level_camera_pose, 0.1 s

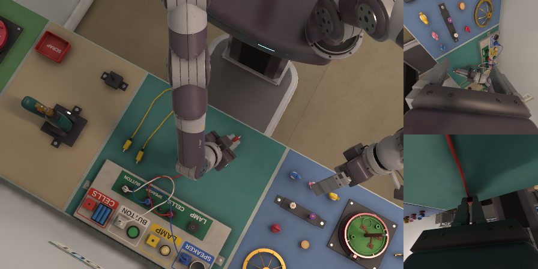R 94 1358 270, 50 77 40, -64 1 77, 12. L 303 1127 135, -53 82 -22, -68 -57 -46, 94. Base. Camera 1385, 1 98 21, 100 -1 0
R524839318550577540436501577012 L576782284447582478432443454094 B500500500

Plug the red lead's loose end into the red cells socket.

R520832316553577535436509577000
